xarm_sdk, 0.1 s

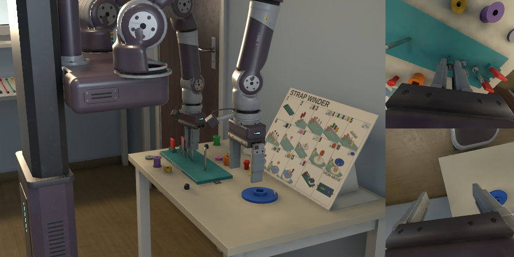R 294 -258 171, 0 0 -100, 0 100 0, 94. L 401 285 57, -1 0 -100, -26 97 0, 17. Base. Camera -325 -1292 629, 40 87 -28, 91 -42 0
right.set_servo_cartesian([294.5, -257.7, 171.3, 179.9, -0.1, 180.0])
right.set_gripper_position(850)
left.set_servo_cartesian([400.5, 285.1, 57.2, 179.9, -0.5, -164.8])
left.set_gripper_position(149)
base.move(0.0, 0.0, 0.0)

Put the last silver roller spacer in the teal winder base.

right.set_servo_cartesian([294.8, -257.6, 171.2, 179.9, -0.1, 180.0])
left.set_servo_cartesian([400.4, 285.5, 35.8, 179.9, -0.4, -164.9])
left.set_gripper_position(0)
base.move(0.1, 0.0, 0.0)
